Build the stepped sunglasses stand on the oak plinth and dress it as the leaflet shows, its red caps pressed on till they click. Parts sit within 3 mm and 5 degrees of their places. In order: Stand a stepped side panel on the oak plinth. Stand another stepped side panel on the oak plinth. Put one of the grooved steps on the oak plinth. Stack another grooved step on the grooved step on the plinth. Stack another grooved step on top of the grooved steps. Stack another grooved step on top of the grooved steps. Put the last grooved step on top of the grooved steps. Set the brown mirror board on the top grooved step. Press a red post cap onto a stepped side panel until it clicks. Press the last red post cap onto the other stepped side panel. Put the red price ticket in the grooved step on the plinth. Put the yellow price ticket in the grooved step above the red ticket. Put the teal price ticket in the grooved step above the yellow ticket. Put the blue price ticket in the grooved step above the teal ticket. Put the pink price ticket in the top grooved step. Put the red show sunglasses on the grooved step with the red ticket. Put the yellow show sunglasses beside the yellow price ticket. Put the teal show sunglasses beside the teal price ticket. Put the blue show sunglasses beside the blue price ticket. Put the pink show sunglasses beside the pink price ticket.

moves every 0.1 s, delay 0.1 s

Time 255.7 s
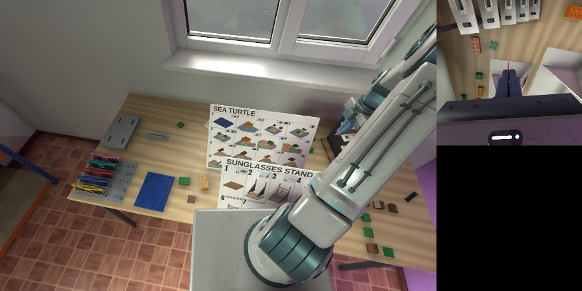C557 R623661374486599498510500400001e589548320 E500557

R529500511
R522500509
R519500508
R519500508
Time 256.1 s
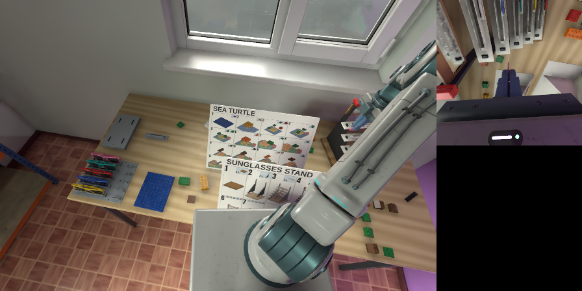C557 R634661378486599498510500401001e594555322 E500557

R519500508
R519501508
R519501509
R518500509
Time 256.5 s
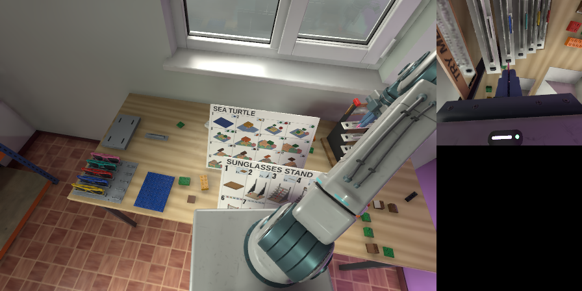C557 R643661382486599499510500400001e598562324 E500557

R518500508
R518501509
R519501509
R518501509
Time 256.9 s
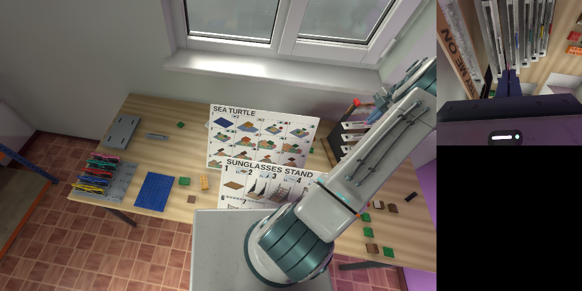C557 R649661385486599499510500400001e602571327 E500557

R517502509
R512508507
R508513505
R503509502
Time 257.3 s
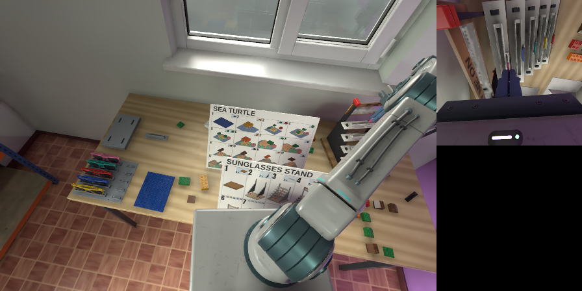C557 R656664388486599498510500400001e605581329 E500557

hold
hold
R500500500
hold
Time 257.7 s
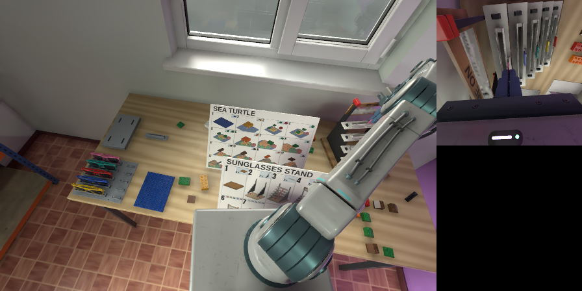C557 R656665389486599499510500400001e605581329 E500557

R500503501
R499505501
R499507501
R500505500
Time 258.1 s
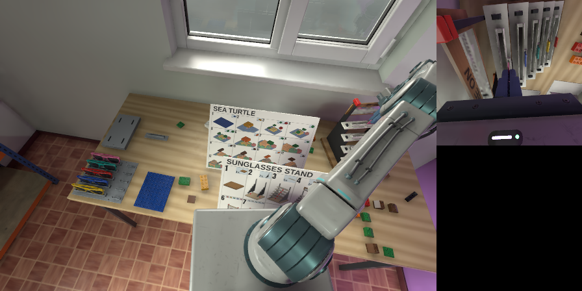C557 R656667389486599499510500400001e606582330 E500557

R502503500
R503502500500500499500
R501502500500500496500
R499501500501500493500
